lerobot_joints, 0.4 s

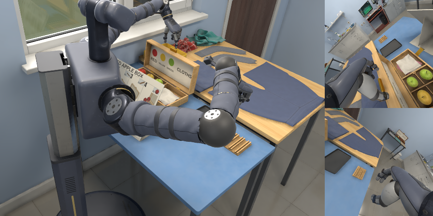R joints 129 56 -113 118 -94 64 -130, 508 -196 370, 0 0 -100, 97 24 0, 44, tips 15 18 125, 24 76 125, 6 76 125, -10 40 66, -21 39 60. L joints 87 59 -72 41 114 -96 -83, 565 512 282, 0 0 -100, -36 93 0, 49, tips 15 -2 125, 16 -90 126, 6 -43 74, -10 -40 66, -21 -39 60. Torso joints 698. Base. Camera -154 -977 1061, 34 72 -60, 92 -38 7
{"right_j1.pos": 129.3, "right_j2.pos": 56.0, "right_j3.pos": -113.0, "right_j4.pos": 118.1, "right_j5.pos": -93.8, "right_j6.pos": 63.8, "right_j7.pos": -129.9, "right_grip.pos": 45, "right_thumb_x.pos": 15.0, "right_thumb_y.pos": 17.5, "right_thumb_z.pos": 124.6, "right_index_x.pos": 23.9, "right_index_y.pos": 75.8, "right_index_z.pos": 125.4, "right_middle_x.pos": 6.5, "right_middle_y.pos": 76.3, "right_middle_z.pos": 125.1, "right_ring_x.pos": -9.7, "right_ring_y.pos": 40.2, "right_ring_z.pos": 66.2, "right_little_x.pos": -21.4, "right_little_y.pos": 38.7, "right_little_z.pos": 59.9, "left_j1.pos": 86.9, "left_j2.pos": 58.8, "left_j3.pos": -72.2, "left_j4.pos": 41.2, "left_j5.pos": 114.4, "left_j6.pos": -95.5, "left_j7.pos": -82.8, "left_grip.pos": 51, "left_thumb_x.pos": 15.4, "left_thumb_y.pos": -1.9, "left_thumb_z.pos": 124.7, "left_index_x.pos": 15.6, "left_index_y.pos": -89.5, "left_index_z.pos": 125.6, "left_middle_x.pos": 5.7, "left_middle_y.pos": -43.2, "left_middle_z.pos": 73.8, "left_ring_x.pos": -9.8, "left_ring_y.pos": -40.2, "left_ring_z.pos": 66.5, "left_little_x.pos": -20.9, "left_little_y.pos": -38.9, "left_little_z.pos": 59.6, "t1.pos": 698.4, "forward.pos": 0.0, "left.pos": 0.0, "turn_left.pos": 0.0}

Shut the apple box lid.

{"right_j1.pos": 129.3, "right_j2.pos": 56.0, "right_j3.pos": -113.0, "right_j4.pos": 118.1, "right_j5.pos": -93.8, "right_j6.pos": 63.8, "right_j7.pos": -129.9, "right_grip.pos": 45, "right_thumb_x.pos": 15.1, "right_thumb_y.pos": 17.1, "right_thumb_z.pos": 124.8, "right_index_x.pos": 23.9, "right_index_y.pos": 76.3, "right_index_z.pos": 124.6, "right_middle_x.pos": 6.4, "right_middle_y.pos": 76.3, "right_middle_z.pos": 124.9, "right_ring_x.pos": -9.7, "right_ring_y.pos": 40.2, "right_ring_z.pos": 66.4, "right_little_x.pos": -21.4, "right_little_y.pos": 39.1, "right_little_z.pos": 59.3, "left_j1.pos": 87.2, "left_j2.pos": 55.0, "left_j3.pos": -72.4, "left_j4.pos": 34.0, "left_j5.pos": 113.4, "left_j6.pos": -96.3, "left_j7.pos": -86.5, "left_grip.pos": 27, "left_thumb_x.pos": 15.9, "left_thumb_y.pos": -14.0, "left_thumb_z.pos": 124.4, "left_index_x.pos": 16.1, "left_index_y.pos": -78.1, "left_index_z.pos": 124.8, "left_middle_x.pos": 6.2, "left_middle_y.pos": -43.2, "left_middle_z.pos": 72.8, "left_ring_x.pos": -9.8, "left_ring_y.pos": -40.2, "left_ring_z.pos": 64.5, "left_little_x.pos": -20.7, "left_little_y.pos": -38.9, "left_little_z.pos": 58.6, "t1.pos": 698.4, "forward.pos": 0.0, "left.pos": 0.0, "turn_left.pos": 0.0}
